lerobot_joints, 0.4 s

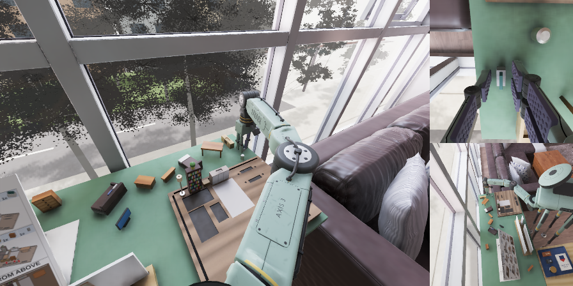R joints 43 96 -91 52 95 -93 -16, 873 -192 24, 0 0 -100, -43 90 0, 28. Torso joints 567. Base. Head -4 37. Camera 243 -6 531, 80 -6 -60, -7 -100 0
{"j1.pos": 42.7, "j2.pos": 96.3, "j3.pos": -90.5, "j4.pos": 52.0, "j5.pos": 95.2, "j6.pos": -93.4, "j7.pos": -16.3, "grip.pos": 24, "t1.pos": 567.1, "forward.pos": 0.0, "left.pos": 0.0, "turn_left.pos": 0.0, "pan.pos": -4.0, "tilt.pos": 37.1}

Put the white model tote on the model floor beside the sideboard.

{"j1.pos": 42.6, "j2.pos": 96.3, "j3.pos": -90.5, "j4.pos": 52.0, "j5.pos": 95.2, "j6.pos": -93.5, "j7.pos": -16.4, "grip.pos": 0, "t1.pos": 567.1, "forward.pos": -0.1, "left.pos": -0.1, "turn_left.pos": 0.0, "pan.pos": -4.0, "tilt.pos": 37.1}
